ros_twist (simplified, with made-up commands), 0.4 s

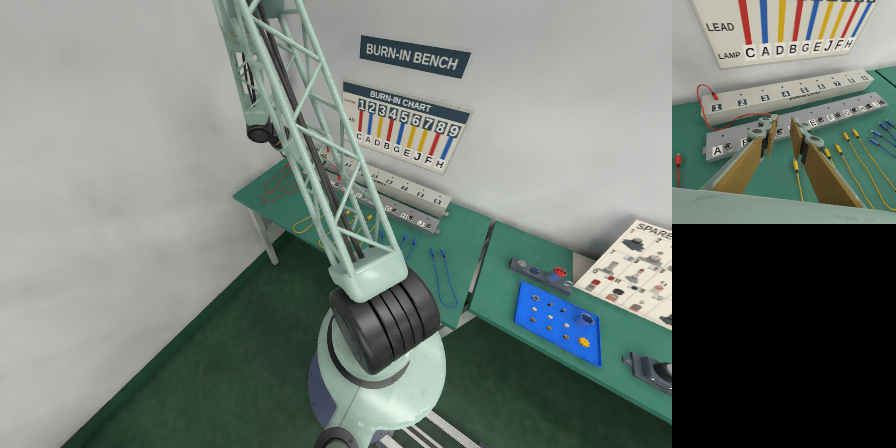R 573 -552 1026, -30 -67 -68, -91 42 -1, 26. Base. Camera 23 147 1648, 36 -52 -78, -82 -57 0

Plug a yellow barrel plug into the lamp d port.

twist: {linear: {x: -0.071, y: 0.106, z: -0.151}, angular: {x: -0.45, y: 0.17, z: 0.43}}
gripper: {position: 0.026}
cmd_vel: {linear: {x: 0.000, y: 0.000}, angular: {z: 0.000}}
